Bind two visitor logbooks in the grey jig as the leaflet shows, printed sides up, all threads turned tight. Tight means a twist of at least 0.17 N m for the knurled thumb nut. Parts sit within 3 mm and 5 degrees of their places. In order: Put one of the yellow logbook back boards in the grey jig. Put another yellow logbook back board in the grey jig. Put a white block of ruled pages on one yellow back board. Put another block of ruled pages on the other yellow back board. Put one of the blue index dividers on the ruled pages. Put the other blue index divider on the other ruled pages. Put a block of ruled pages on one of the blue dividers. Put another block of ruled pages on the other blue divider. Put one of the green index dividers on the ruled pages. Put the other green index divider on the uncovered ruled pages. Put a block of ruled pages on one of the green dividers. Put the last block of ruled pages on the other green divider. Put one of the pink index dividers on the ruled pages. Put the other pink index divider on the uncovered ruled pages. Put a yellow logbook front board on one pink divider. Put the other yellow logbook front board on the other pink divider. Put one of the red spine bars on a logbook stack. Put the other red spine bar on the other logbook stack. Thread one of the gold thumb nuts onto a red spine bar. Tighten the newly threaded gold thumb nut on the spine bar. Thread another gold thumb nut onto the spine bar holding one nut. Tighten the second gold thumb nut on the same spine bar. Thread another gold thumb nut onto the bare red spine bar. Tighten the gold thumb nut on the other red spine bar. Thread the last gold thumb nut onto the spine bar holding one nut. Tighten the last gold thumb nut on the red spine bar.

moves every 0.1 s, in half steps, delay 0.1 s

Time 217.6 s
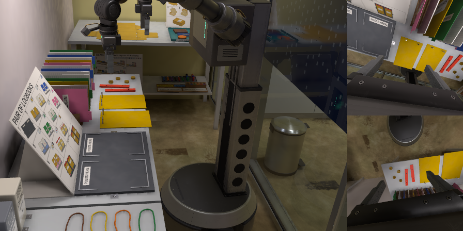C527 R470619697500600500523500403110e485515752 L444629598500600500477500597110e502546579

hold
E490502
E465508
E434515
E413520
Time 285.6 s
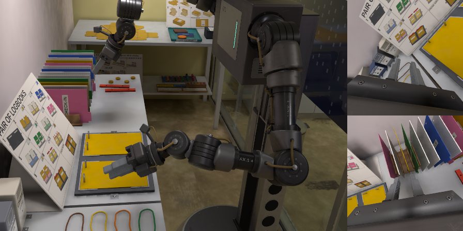C527 R427638610443582500501500600029e463549661 L457662470411544490536583542017e582649470

L441494455469514487491
L442496457469514487500
L440500462470514485495
L440506466475512486500
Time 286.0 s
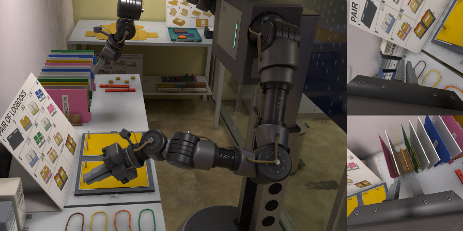C527 R427638610443582500501500600029e463549661 L444662461414550489548586518000e566642464

L439516470481508492500
L438528478489504495500
L436534484496502498500
L435540488
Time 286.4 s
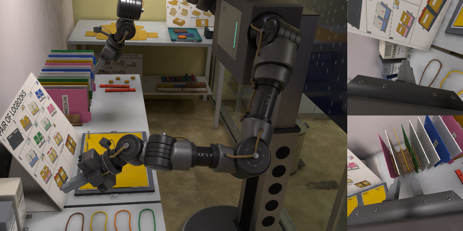C527 R427638610443582500501500600029e463549661 L429668455416553488553585507000e552639466

L437544492
L449536495
L462528498
L474516502
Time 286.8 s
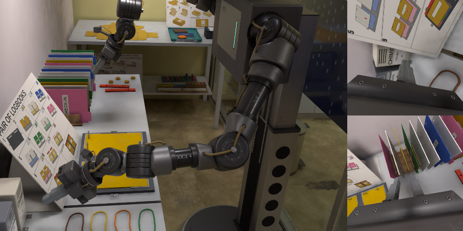C527 R427638610443582500501500600029e463549661 L418675454416553488553585507000e541638471

L483510508
L491506515
L496502518
L498500520
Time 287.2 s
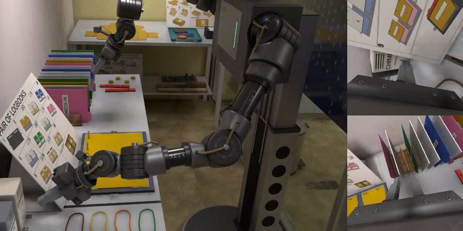C527 R427638610443582500501500600029e463549661 L416676456416553488552585507000e538638474

L496500520
L498500520
L498500520
L498500522
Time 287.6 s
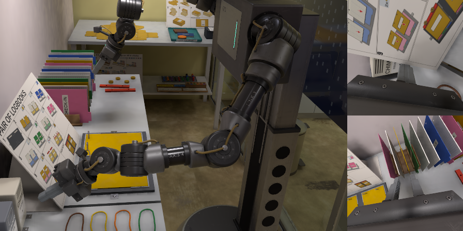C527 R427638610443582500501500600029e463549661 L416676461416553487552585508000e538640475

L496500522
L496500520
L498500520
L498500520
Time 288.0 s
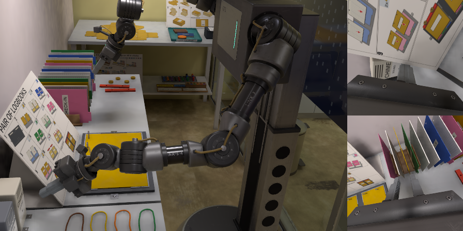C527 R427638610443582500501500600029e463549661 L415676465416553487552585508000e538641477

L498500520
L496498520
L496498520
L496498520
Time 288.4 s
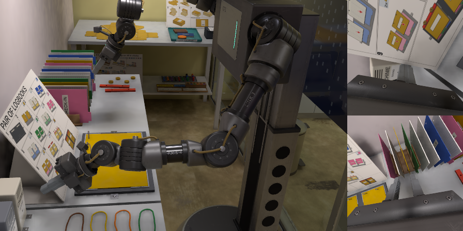C527 R427638610443582500501500600029e463549661 L414676470416553488552585508000e538642478

L498500518
L499500512
L505496506
L524480502
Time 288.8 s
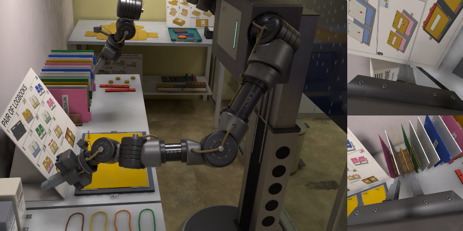C527 R427638610443582500501500600029e463549661 L414676472416553487552585508000e538643479

L544464500e542512482
L554456501
L559454506502500500510
L561450524510498503507
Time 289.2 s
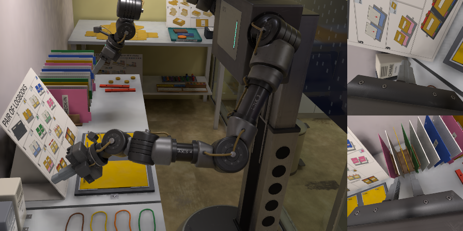C527 R427638610443582500501500600029e463549661 L425667473416553488552585508000e547645475

L565448544523496508510
L568448560529494509500
L569446566531494511512
L569446570531494511500
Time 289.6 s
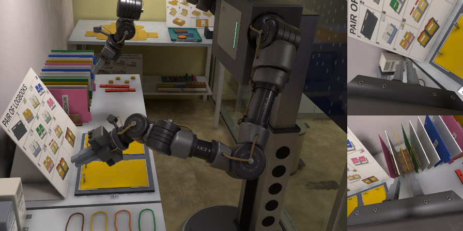C527 R427638610443582500501500600029e463549661 L439656484413549494546585526016e559649475

L569446570531496511506
L567446570533496511500
L562450564531496509500
L540468540519496506500
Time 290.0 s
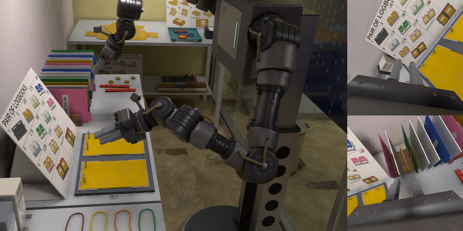C527 R427638610443582500501500600029e463549661 L453645498410543501538580546022e567652476

L516488517
hold
hold
hold
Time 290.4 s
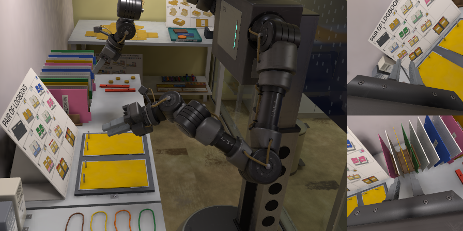C527 R427638610443582500501500600029e463549661 L455644500409542501537579549022e568653476

hold
R479512488500492500497
R457524474500484500500
R447532471500482502500
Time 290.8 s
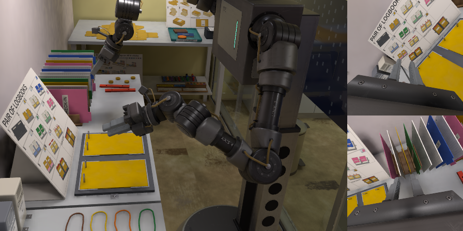C527 R423641607444583498495500600029e462553661 L456643500409542501537579549022e568652476

R449528473498482502500
R468516483498488502495
R489504493
hold
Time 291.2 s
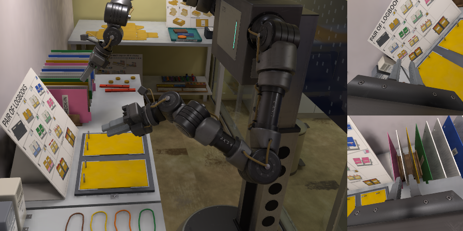C527 R416645603443582493487500599021e461557661 L455644500409542501537579549022e568652476

hold
hold
hold
hold
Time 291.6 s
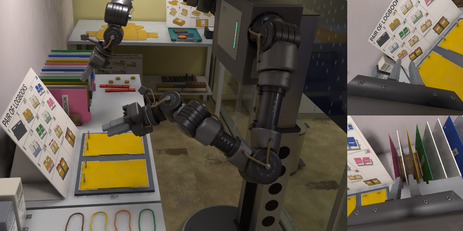C527 R416645603443582492487500599021e461557661 L455644500409542501537579549022e568652476

hold
hold
hold
R488520499500500498500
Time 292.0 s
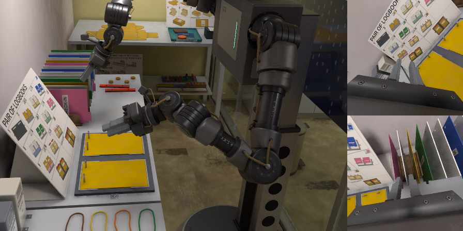C527 R416645603443582492487500599021e461557661 L455643500409542501537579549022e568652476

R474542498
R470550497
R472542497
R478532498
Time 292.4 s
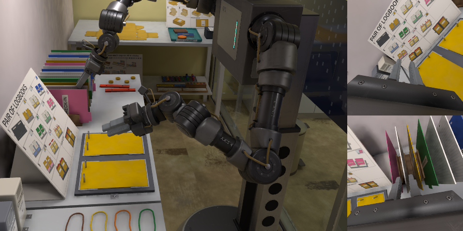C527 R409655602444582492487500599021e460564659 L455644500409542501537579549022e568652476

R486522499
R492512501e499502492
Re499496492
hold
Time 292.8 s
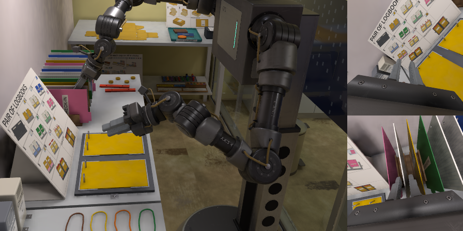C527 R408657602444582492487500599021e460566658 L455643500409542501537579549022e568652476

hold
hold
R500498500500500500480
hold
hold
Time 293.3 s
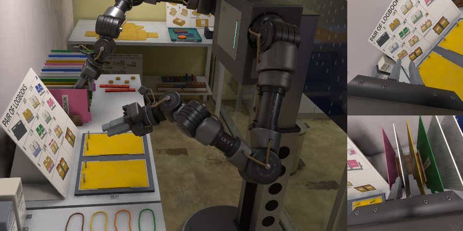C527 R408657602444582492487500599008e460566658 L455643500409542501537579549022e568652476

hold
hold
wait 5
Le503488486
Le504466457
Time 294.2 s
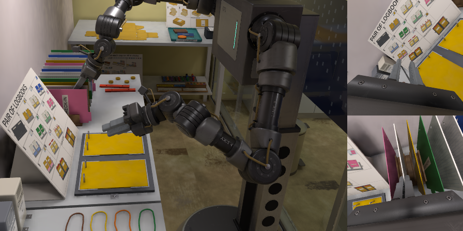C527 R408657602444582492487500599003e460566658 L455644500409542501537579549022e568652475

L500498500e504450439
Le502444436
L500500500e498442442
Le495442446
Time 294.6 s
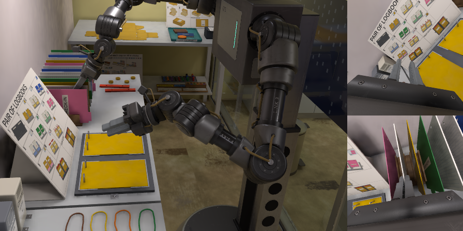C527 R408657602444582492487500599003e460566658 L455643500409542501537579549022e568641462

Le493442450
Le490442455
Le488442459
Le486444463
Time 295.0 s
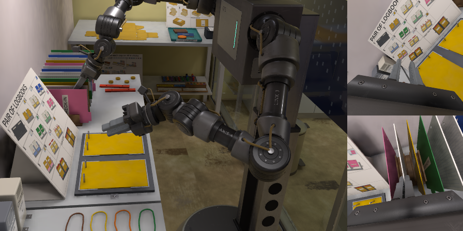C527 R408657602444582492487500599003e460566658 L455643500409542501537579549022e566628453

Le485446469
Le483450473
Le484454477
Le482452480
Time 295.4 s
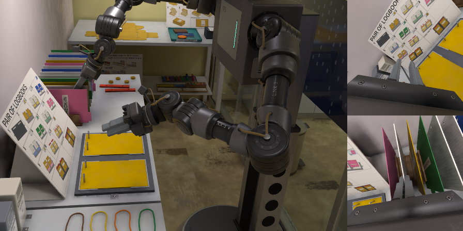C527 R408657602444582492487500599003e460566658 L455643500409542501537579549022e563618447

Le482454482
R502494500 L500498516506500501500e479472492
R502476500 L497492557519498506500e471518515
R500450500 L495486593531496509500
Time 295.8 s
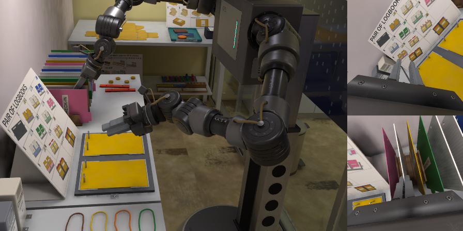C527 R408656602444582493487500599003e460564658 L455643503409541502536578552022e558614446

R500424502 L494484607535494511500
R500404502 L494480605533492513500
R500392500 L496482607535492513500
R500392500 L496484605535492513500e476622629
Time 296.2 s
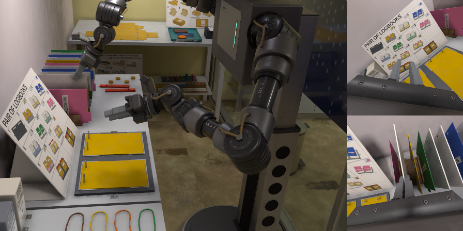C527 R408636602444582492487500599003e462553661 L454639528405531508527562573022e550636464

R500392500 L494484603535492513500e480612645
R504398498 L492484603535492513500e485600656
R513414493500502500500 L494482603535492513500e491584658
R530440481500508500500 L494482603535492513500e495564653
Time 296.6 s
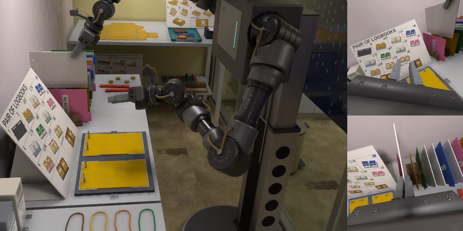C527 R409615602444582492487500599003e467540662 L452636550403520510518543589022e546656494

R555478467500516500500 L494482603535492513500e496546643
R574508453500520500500e517470424 L496482601536492515500e497530633
R583522446502522500500e525464403 L496482601535492513500e498518623
R574522455502518500500e527468409 L496484601535492513500e499508615
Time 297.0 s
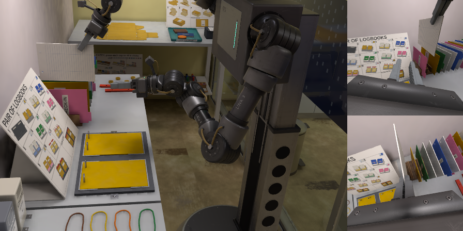C527 R421614594443582499499501600003e470533647 L451633569401510509511523597022e545663522

R542514476500510500500e517482448 L496482601535494513500
R512504495500504500500 L488486590529496509500
L463492554515498505500
L446498519
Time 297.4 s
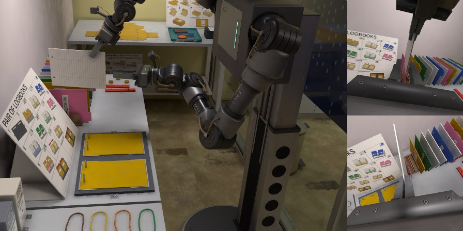C527 R429616590443582503506500600003e473530640 L449629589400501506506501600022e543662540

L442500500500500500500
L449500495
L464500499
L478500502
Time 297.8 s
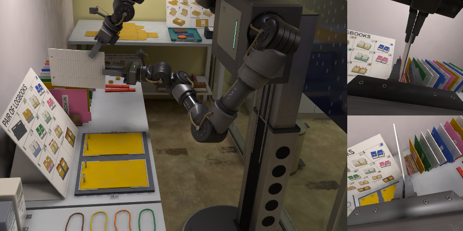C527 R428616589443582503506500600003e473530640 L437629589400500505505500600022e537658541

L490500503
hold
hold
L500498496500500500478
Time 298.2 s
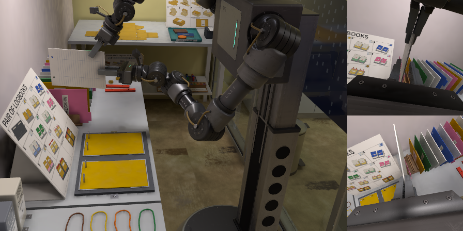C527 R428616590443582503506500600003e473530640 L435629590400500505505500600022e536658540

hold
L500500502
R500500502
L502500500
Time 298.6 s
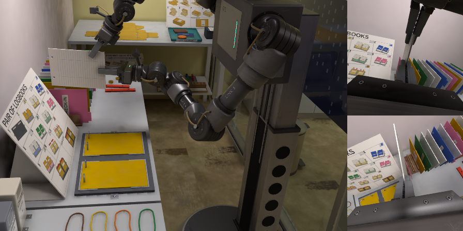C527 R428616590443582503505500600003e473530640 L435629590400500505505500600002e536658541

hold
hold
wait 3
R500500500500500502518
hold
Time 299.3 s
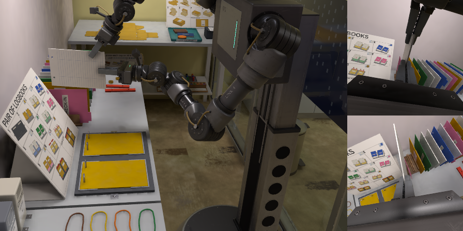C527 R428616590443582503505500600003e473530641 L435629590400500505505500600002e536658540

hold
hold
R506492499
R518476498
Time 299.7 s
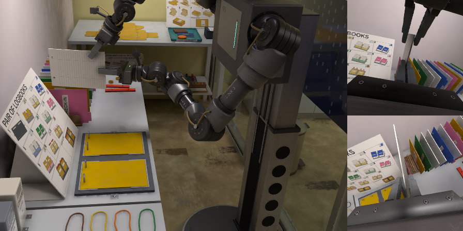C527 R429616590443582503505500600021e473530640 L435629590400501505505500600002e536658541

R528462497 L505502493494500501500
R532456499e530454499 L520506476482500500500
R526462500e534452497 L530510459470498499500
R516478498e522470496 L534512453464498497500
